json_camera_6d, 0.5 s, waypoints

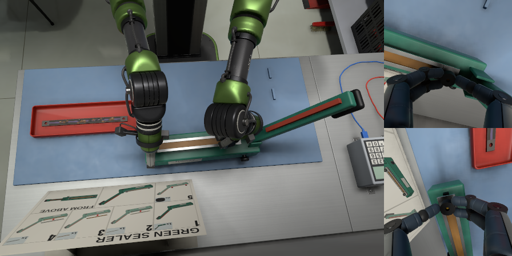R -110 52 826, -6 31 95, 0 -95 31, 19, tips 0 -22 129, 12 14 131, -12 16 131. L 125 32 848, -6 31 95, 94 -31 17, 18, tips 0 20 129, 12 -16 131, -12 -15 131. Base. Camera 1756, 6 -32 -95
{"right": {"position": [-0.110, 0.052, 0.826], "rotation": [-0.998, -0.024, -0.059, 0.005, -0.950, 0.313], "gripper": 0.019, "thumb": [0.000, -0.022, 0.129], "index": [0.012, 0.014, 0.131], "middle": [-0.012, 0.016, 0.131]}, "left": {"position": [0.125, 0.032, 0.848], "rotation": [-0.345, -0.897, 0.275, 0.936, -0.309, 0.167], "gripper": 0.018, "thumb": [0.000, 0.020, 0.129], "index": [0.012, -0.016, 0.131], "middle": [-0.012, -0.015, 0.131]}, "base": [0.000, 0.000, 0.000]}

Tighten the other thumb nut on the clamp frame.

{"right": {"position": [-0.109, 0.052, 0.826], "rotation": [-0.505, -0.829, 0.239, 0.861, -0.465, 0.207], "gripper": 0.002, "thumb": [0.000, -0.012, 0.125], "index": [0.012, 0.008, 0.127], "middle": [-0.012, 0.009, 0.128]}, "left": {"position": [0.125, 0.032, 0.848], "rotation": [0.629, -0.722, 0.287, 0.774, 0.615, -0.150], "gripper": 0.002, "thumb": [0.000, 0.010, 0.125], "index": [0.012, -0.008, 0.128], "middle": [-0.012, -0.009, 0.127]}, "base": [0.000, 0.000, 0.000]}
